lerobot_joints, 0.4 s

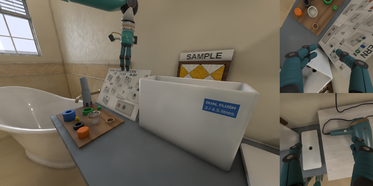R joints 118 89 -91 132 -100 70 -17, 457 -246 1115, 58 -1 -81, -2 -100 0, 126, tips 0 -75 146, 12 74 147, -12 74 147. L joints 112 89 -100 90 103 -89 -116, 461 454 1068, 0 13 -99, 74 67 9, 49, tips 0 34 145, 12 -32 147, -12 -33 146. Torso joints 479. Base. Head 46 17. Camera 173 67 1079, 67 68 -30, 72 -70 0
{"right_j1.pos": 118.4, "right_j2.pos": 88.9, "right_j3.pos": -91.2, "right_j4.pos": 131.7, "right_j5.pos": -100.2, "right_j6.pos": 70.3, "right_j7.pos": -17.0, "right_grip.pos": 100, "right_thumb_x.pos": 0.0, "right_thumb_y.pos": -75.0, "right_thumb_z.pos": 145.6, "right_index_x.pos": 11.5, "right_index_y.pos": 73.7, "right_index_z.pos": 146.7, "right_middle_x.pos": -11.5, "right_middle_y.pos": 73.6, "right_middle_z.pos": 146.7, "left_j1.pos": 112.2, "left_j2.pos": 88.5, "left_j3.pos": -100.2, "left_j4.pos": 90.3, "left_j5.pos": 103.0, "left_j6.pos": -89.3, "left_j7.pos": -115.9, "left_grip.pos": 39, "left_thumb_x.pos": 0.0, "left_thumb_y.pos": 33.7, "left_thumb_z.pos": 145.4, "left_index_x.pos": 11.5, "left_index_y.pos": -32.1, "left_index_z.pos": 146.8, "left_middle_x.pos": -11.5, "left_middle_y.pos": -32.5, "left_middle_z.pos": 146.4, "t1.pos": 479.5, "forward.pos": 0.0, "left.pos": 0.0, "turn_left.pos": 0.0, "pan.pos": 45.7, "tilt.pos": 17.2}

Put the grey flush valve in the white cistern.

{"right_j1.pos": 118.5, "right_j2.pos": 89.0, "right_j3.pos": -91.1, "right_j4.pos": 131.8, "right_j5.pos": -100.1, "right_j6.pos": 70.5, "right_j7.pos": -16.9, "right_grip.pos": 100, "right_thumb_x.pos": 0.0, "right_thumb_y.pos": -74.9, "right_thumb_z.pos": 145.6, "right_index_x.pos": 11.5, "right_index_y.pos": 73.6, "right_index_z.pos": 146.8, "right_middle_x.pos": -11.5, "right_middle_y.pos": 73.6, "right_middle_z.pos": 146.8, "left_j1.pos": 110.4, "left_j2.pos": 101.3, "left_j3.pos": -101.6, "left_j4.pos": 84.7, "left_j5.pos": 103.2, "left_j6.pos": -89.0, "left_j7.pos": -113.0, "left_grip.pos": 39, "left_thumb_x.pos": 0.0, "left_thumb_y.pos": 33.9, "left_thumb_z.pos": 145.4, "left_index_x.pos": 11.5, "left_index_y.pos": -32.4, "left_index_z.pos": 146.5, "left_middle_x.pos": -11.5, "left_middle_y.pos": -32.7, "left_middle_z.pos": 146.3, "t1.pos": 478.9, "forward.pos": 0.0, "left.pos": 0.0, "turn_left.pos": 0.0, "pan.pos": 45.6, "tilt.pos": 17.2}
